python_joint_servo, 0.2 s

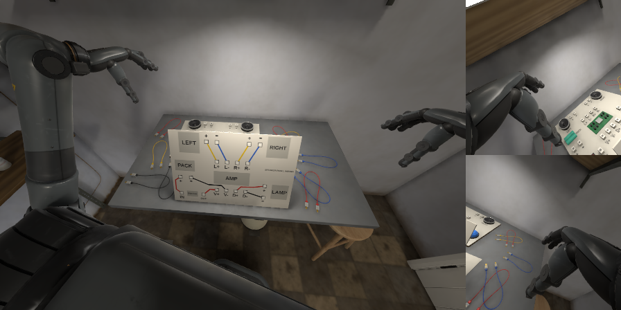R joints 6 80 11 133 74 -63 39, 527 -273 1168, 16 21 -97, 96 18 20, 95, tips 17 -9 123, 29 101 124, 6 103 125, -18 102 121. L joints 1 50 45 131 69 -84 14, 473 443 1231, 42 -16 -89, -90 0 -43, 96, tips 17 13 122, 29 -106 123, 6 -107 125, -18 -107 121. Torso joints 699. Base. Head 20 50. Camera 122 26 1450, 60 22 -77, 34 -94 0
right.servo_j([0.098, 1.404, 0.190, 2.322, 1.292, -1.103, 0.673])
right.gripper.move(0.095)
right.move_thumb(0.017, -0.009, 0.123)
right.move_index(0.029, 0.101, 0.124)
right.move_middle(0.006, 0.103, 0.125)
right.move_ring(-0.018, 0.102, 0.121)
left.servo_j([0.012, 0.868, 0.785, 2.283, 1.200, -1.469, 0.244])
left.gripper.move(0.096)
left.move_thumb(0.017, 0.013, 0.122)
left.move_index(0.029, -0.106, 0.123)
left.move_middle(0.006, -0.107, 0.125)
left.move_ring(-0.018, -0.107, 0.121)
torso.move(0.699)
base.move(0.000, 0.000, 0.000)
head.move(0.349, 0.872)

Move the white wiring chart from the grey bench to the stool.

right.servo_j([0.299, 1.485, 0.011, 2.372, 1.309, -1.148, 0.805])
right.gripper.move(0.071)
right.move_thumb(0.017, 0.004, 0.123)
right.move_index(0.028, 0.088, 0.125)
right.move_middle(0.006, 0.090, 0.125)
right.move_ring(-0.017, 0.090, 0.121)
left.servo_j([0.012, 0.867, 0.785, 2.280, 1.201, -1.468, 0.241])
